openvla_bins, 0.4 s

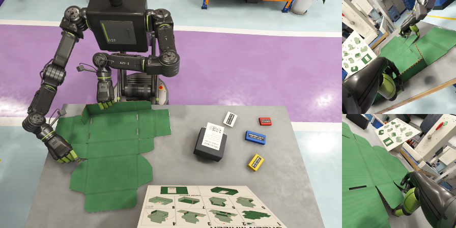R -424 192 847, 25 64 72, 69 40 -60, 29, tips 16 17 107, 16 77 108, 6 44 74, -10 40 66, -21 39 60. L -314 -37 923, -1 58 81, -4 -81 58, 0, tips 18 -36 106, 19 -53 108, 7 -44 63, -10 -41 57, -22 -42 51. Base. Camera 1657, 2 -46 -89

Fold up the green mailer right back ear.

128 128 128 128 128 128 76 128 128 128 128 128 128 128 128 128 128 128 128 128 128 128 128 128 128 128 128 128 38 129 135 129 127 119 128 128 129 134 128 129 133 128 129 133 128 128 128
